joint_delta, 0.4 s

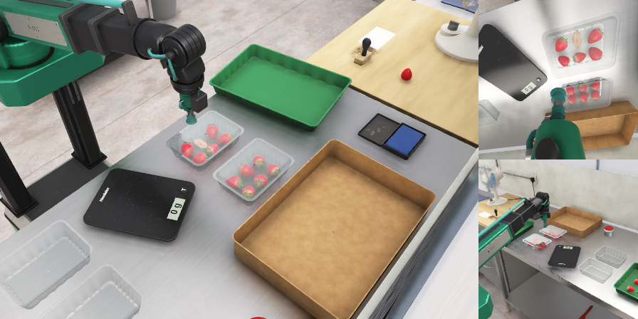R joints -6 102 68 95 0 -102 6, 677 65 1060, 0 0 -100, 0 100 0, 40. Torso joints 624. Camera 1242 -422 1730, -45 51 -73, 75 66 0

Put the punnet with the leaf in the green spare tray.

R444456487487502544556500
